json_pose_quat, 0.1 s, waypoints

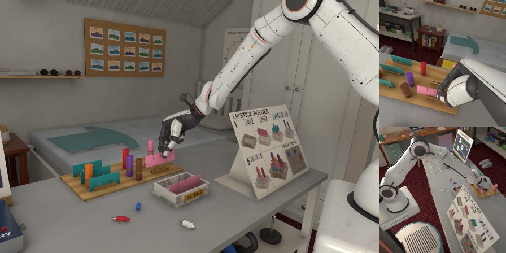R 749 -166 82, 11 38 -92, 93 -37 -4, 0, tips 22 56 176, 24 75 178, 9 62 96, -14 57 86, -30 57 77. Base. Camera 182 628 432, 49 -84 -24, -86 -51 7
{"arm": {"position": [0.749, -0.166, 0.082], "rotation": [0.131, -0.814, -0.545, -0.155], "gripper": 0.000, "thumb": [0.022, 0.056, 0.176], "index": [0.024, 0.075, 0.178], "middle": [0.009, 0.062, 0.096], "ring": [-0.014, 0.057, 0.086], "little": [-0.030, 0.057, 0.077]}, "base": [0.000, 0.000, 0.000]}

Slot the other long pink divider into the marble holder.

{"arm": {"position": [0.731, -0.156, 0.138], "rotation": [0.131, -0.811, -0.548, -0.156], "thumb": [0.023, 0.071, 0.172], "index": [0.026, 0.059, 0.173], "middle": [0.009, 0.062, 0.091], "ring": [-0.014, 0.059, 0.081], "little": [-0.030, 0.059, 0.073]}, "base": [0.000, -0.001, 0.000]}
